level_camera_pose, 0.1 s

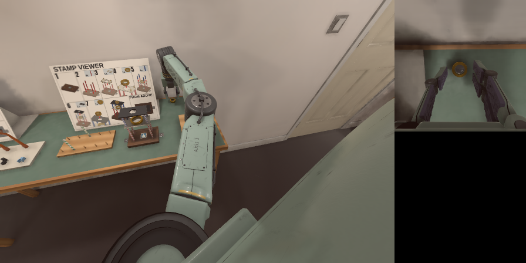R -151 464 721, -5 97 24, 98 0 21, 50. Base. Camera 516, 0 74 68, 100 0 0
R462616430495597524598500521050 B500500500

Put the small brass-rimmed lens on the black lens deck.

R462621430495597524598500521050
